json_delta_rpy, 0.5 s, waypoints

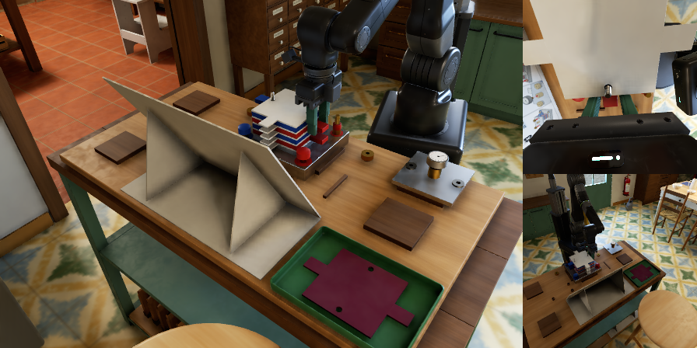R 417 -203 113, 0 0 -100, -95 30 0, 34. Base. Camera 1228 34 645, -71 -34 -62, -39 92 -6

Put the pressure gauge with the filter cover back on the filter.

{"arm": {"position": {"x": 0.5, "y": -0.4, "z": 12.6}, "rotation": {"roll": 0.0, "pitch": -0.1, "yaw": 0.7}, "grip": 0.42}, "base": {"forward": -0.1, "left": -1.0, "turn_left": 0.0}}
